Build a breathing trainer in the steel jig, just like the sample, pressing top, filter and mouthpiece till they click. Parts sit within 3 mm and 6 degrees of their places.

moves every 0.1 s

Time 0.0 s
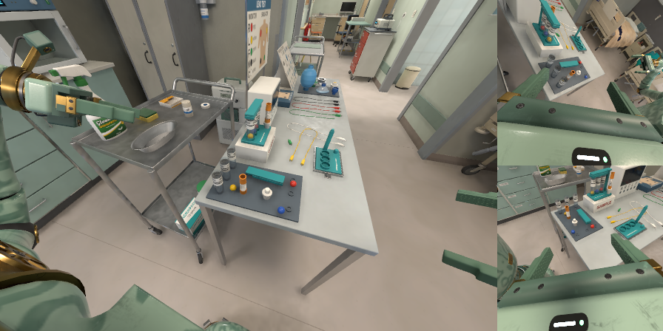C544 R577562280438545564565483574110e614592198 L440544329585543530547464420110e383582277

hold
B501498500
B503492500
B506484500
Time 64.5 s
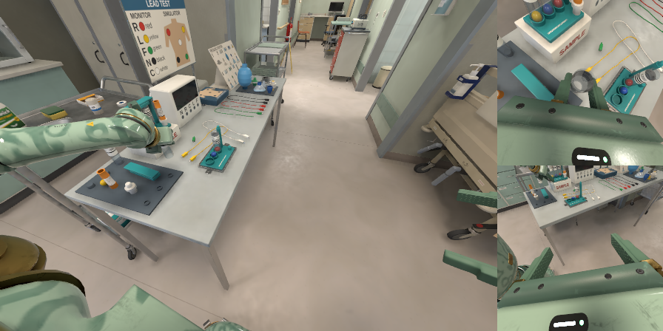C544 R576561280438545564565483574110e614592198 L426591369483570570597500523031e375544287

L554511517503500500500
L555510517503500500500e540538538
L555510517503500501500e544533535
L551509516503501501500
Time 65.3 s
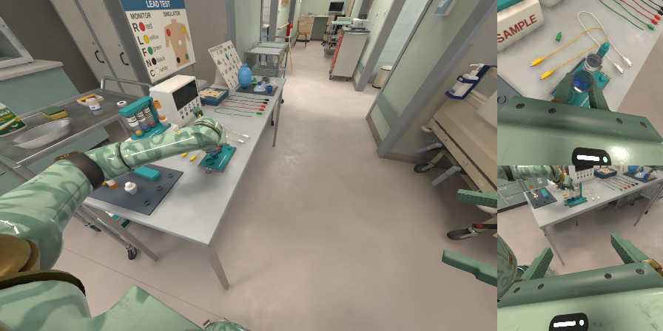C544 R576562280438545564565483574110e614592198 L462599381483566573597500523031e405569311

hold
hold
hold
L499500501500500501500
L499501503
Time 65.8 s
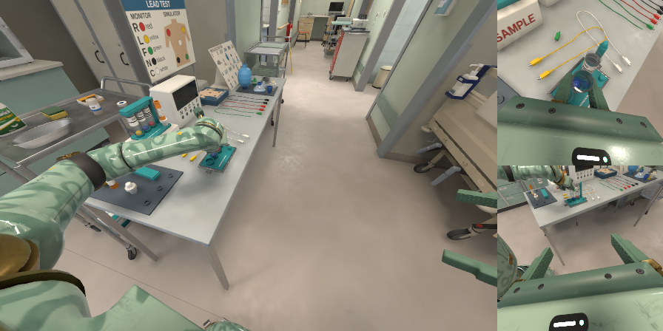C544 R577562280438545564565483574110e614592198 L462599381483566573597500523031e406569312

L498502504
L498503504
L498503504
L499502504
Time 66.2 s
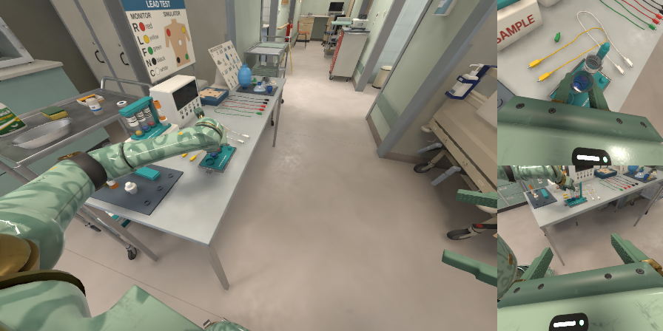C544 R577562280438545564565483574110e614592198 L461601383483566573597500523031e406569312

L499503503
L500504501501500500500
L500505500
L500505501
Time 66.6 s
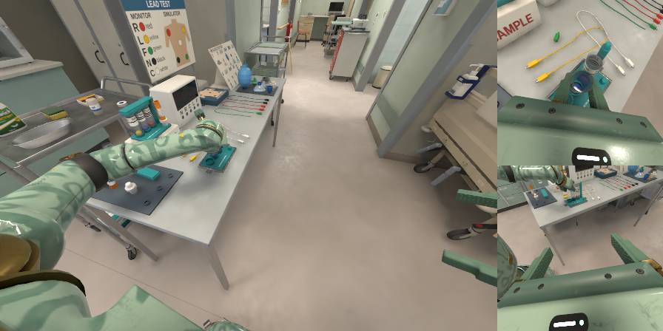C544 R577562280438545564565483574110e614592198 L461603384482565574597500523031e406570311

L499505501
L499504500
L500502498
L501501497
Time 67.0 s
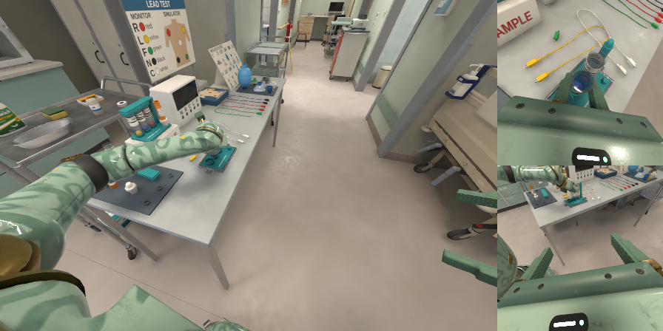C544 R577562280438545564565483574110e614592198 L461604385483565574597500523031e406570311

hold
L500500498
L500501498
L500502499499500500500
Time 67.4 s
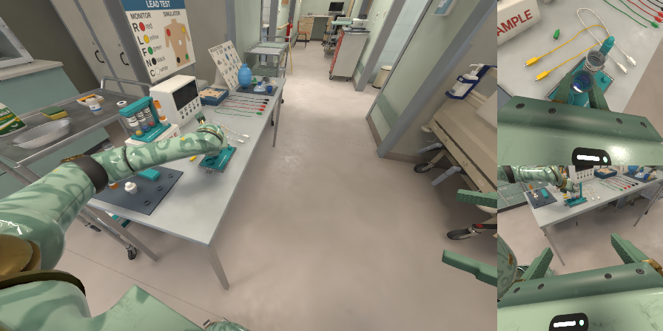C544 R577562280438545564565483574110e614592198 L461605384482565574597500523031e406571311

L500503501496500499500
L499502502493500498500
L499502502492500498500
L499503503493500498500
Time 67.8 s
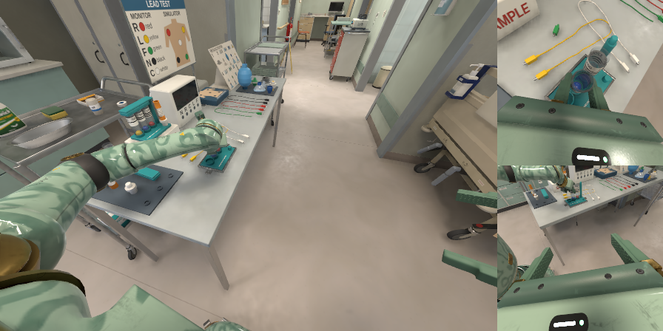C544 R577562280438545564565483574110e614592198 L461606385484571569597500523031e407570312

L499504503494500499500
L499504503494500499500
L499504502496500499500
hold
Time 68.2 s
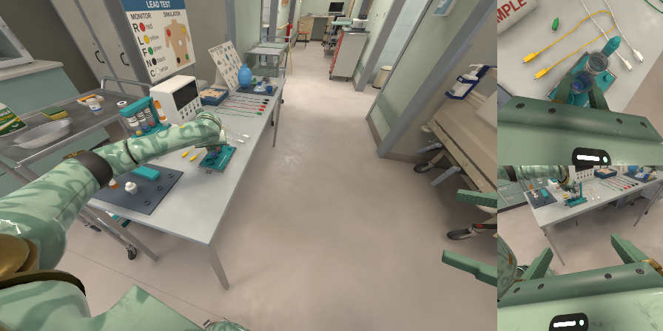C544 R577562281438545564565483574110e614592199 L461607386485577563597500523031e408569313

hold
L500500500
hold
hold
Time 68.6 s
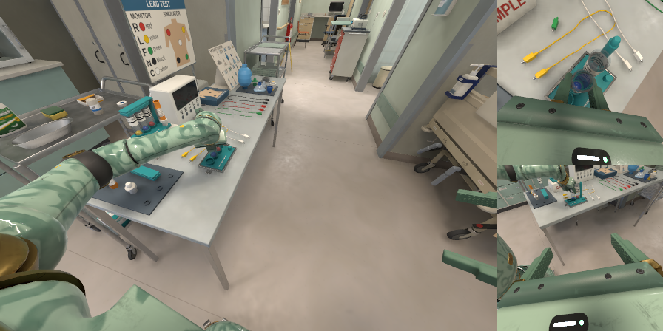C544 R577562280438545564565483574110e614592198 L461607386486577563597500523031e408569313

hold
L499500500500500500510
L499500500500500500508
hold
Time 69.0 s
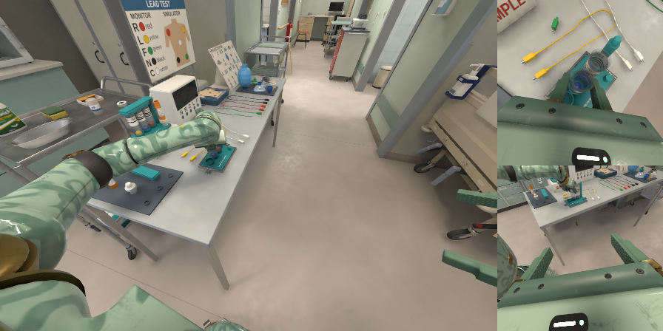C544 R577562280438545564565483574110e614592198 L461607386486577562597500523039e408569313

L500495499
L500490499
L500477498
L500463496
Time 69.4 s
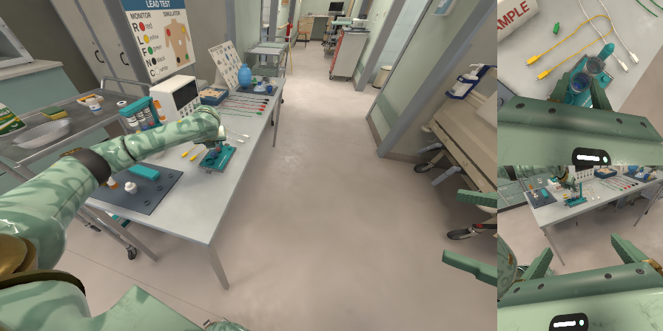C544 R577562280438545564565483574110e614592198 L461600386486577563597500523039e408568313

L496452494499498500500
L489449491498496500500
L474460487496492499500
L458476482493487498500
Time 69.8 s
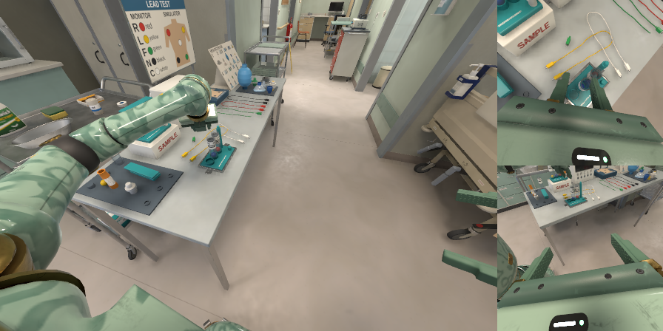C544 R576562280438545564565483574110e614592198 L454583381482579558595500530039e404560314

L449493480492484497500
L446504480492483497500
L445510480491483496500
L445511480491483496500
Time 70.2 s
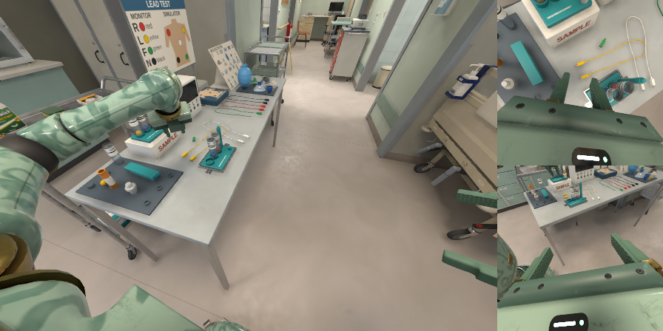C544 R577562280438545564565483574110e614592198 L431584373474586543585499552039e392554306

L445511479492483495500
L446512479492483495500
L447511480493483494500
L448510480493483494497
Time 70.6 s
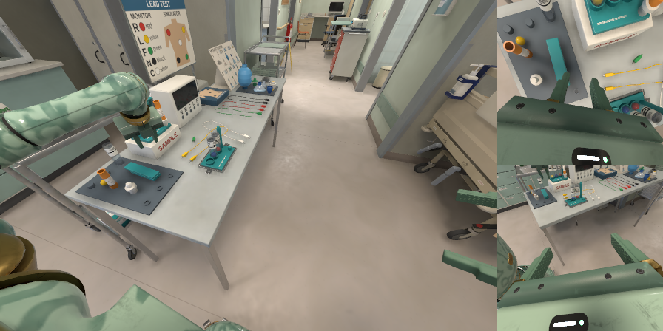C544 R577562280438545564565483574110e614592198 L409589364473592527570499571039e380547294

L448510479494484494500
L448511479494484493500
L448510480494483493500
L448510481495483493500
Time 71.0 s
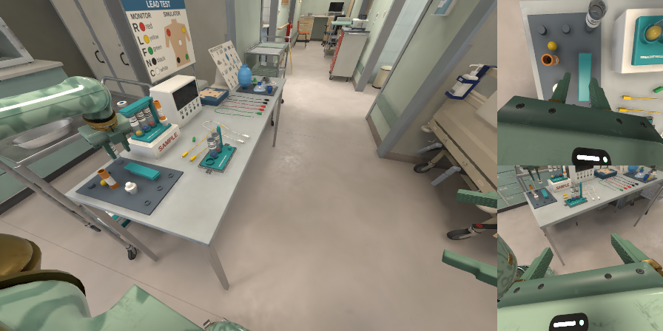C544 R577562280438545564565483574110e614592198 L388594356477597513551500586036e373539283

L449511481496484492500
L450511480496484492500
L457517483497486493500
L467526487498489495500
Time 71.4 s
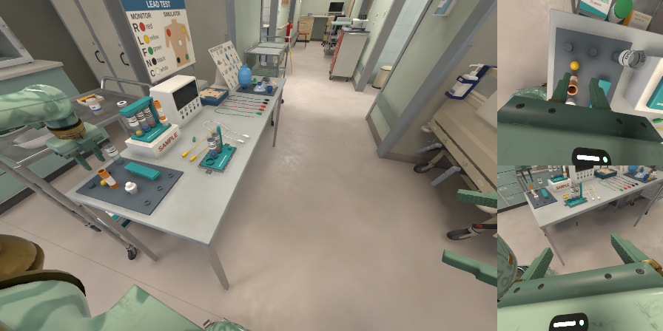C544 R577562280438545564565483574110e614592199 L368600348486599505531500595036e370533275

L480527493499494497500
L491522497
L498513498
hold
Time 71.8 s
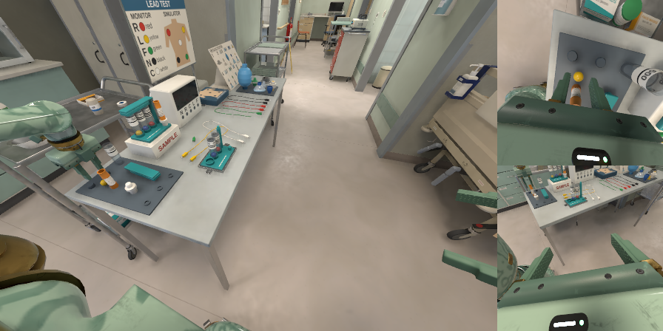C544 R577562280438545564565483574110e614592198 L365609347488599503528500596036e370533275

hold
L500499500
L500499500500499500500
hold
L500502500500500500500
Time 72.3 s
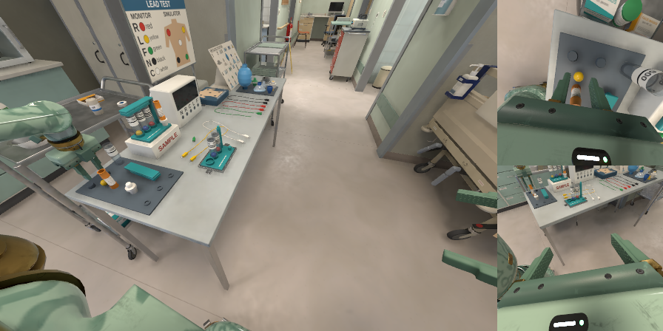C544 R577562280438545564565483574110e614592198 L365608347488599503527500596036e370533275

L501507500
L501513499
L501519499
L501523499
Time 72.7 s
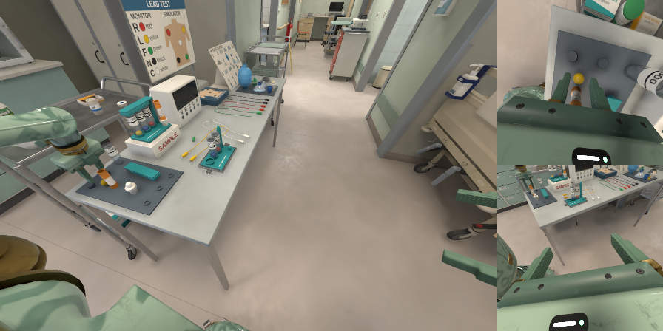C544 R577562280438545564565483574110e614592198 L365614347488599503527500596036e370535276

L502521499
L502514499
L500506499
hold
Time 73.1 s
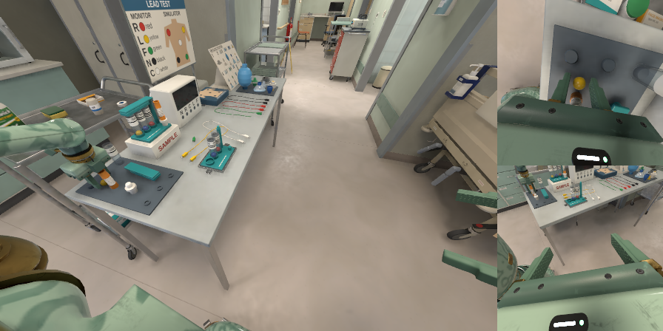C544 R577562280438545564565483574110e614592198 L365620347488599503527500596036e371537278

hold
L501499500500500500484
hold
hold
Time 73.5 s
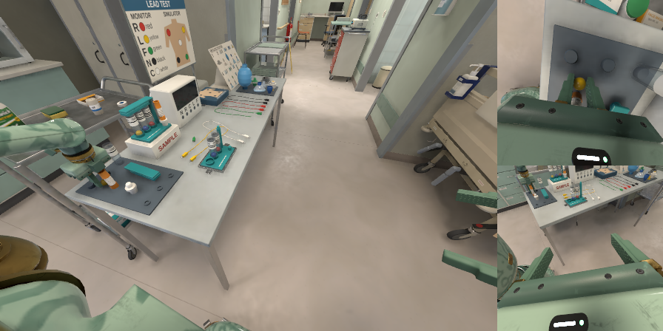C544 R577562280438545564565483574110e614592198 L366620347488599503527500596023e371537278

L500495500
L500488500500500500496
L500474499
L500461499e496493488
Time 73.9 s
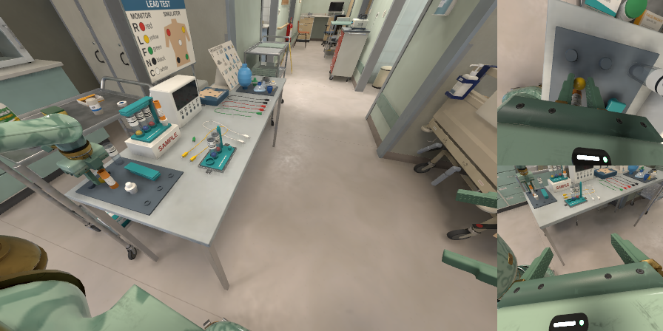C544 R577562280438545564565483574110e614592198 L366615347488599503528500596023e370535276

L504452501500502500500e497491489
L510449503500504502500e499492494
L521460506501509504500e500497499
L532475511502514505500
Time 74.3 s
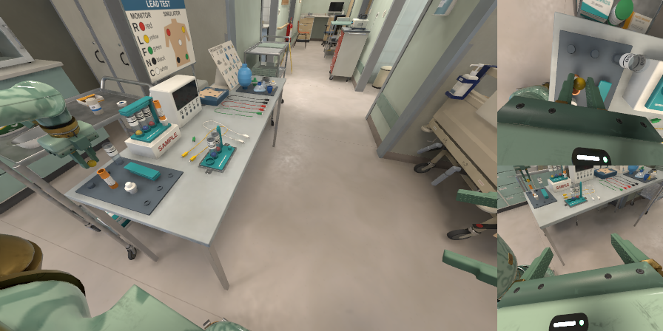C544 R576562280438545564565483574110e614592198 L370595348485599505534500594023e369532273

L539492513503516506500
L541503513503517507500
L541508514504517506500
L541508514504517506500
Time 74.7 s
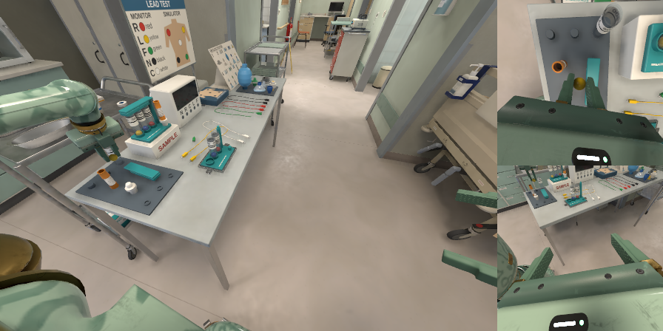C544 R576562280438545564565483574110e614592198 L387595354478597514556500583023e371536279

L541509513505517505500
L542509513505518505500
L542508513506518505500
L542508513506517505500
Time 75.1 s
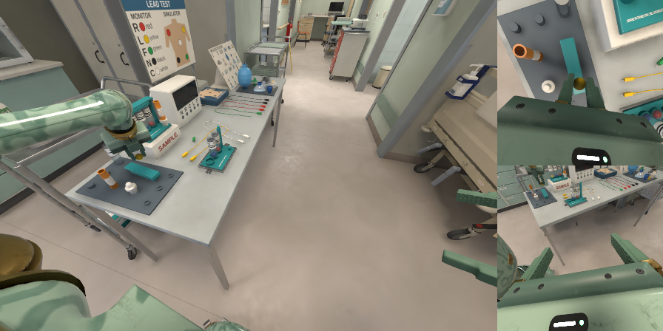C544 R577562280438545564565483574110e614592198 L404599360476593527575500566023e374543286

L542508513506517504500
L542508514506517504500
L542508514507517503500
L543508513507518503500
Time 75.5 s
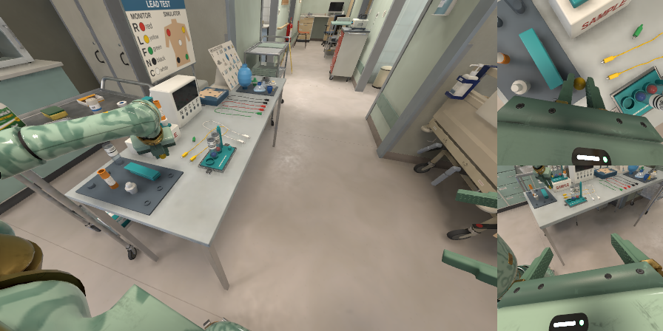C544 R577562280438545564565483574110e614592198 L422602366479589540589500546023e380551294

L543508513507518503500
L543508513508517502500
L543508513508517501500e516515513
L543508513507517501500e517514513
